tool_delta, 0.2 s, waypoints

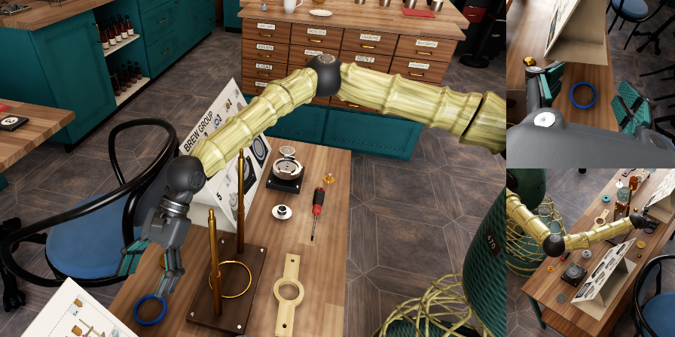R -203 612 384, -33 69 -65, -89 1 45, 90. Camera 718, 2 63 78, 100 -3 0

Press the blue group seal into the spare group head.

R489499527500500500500
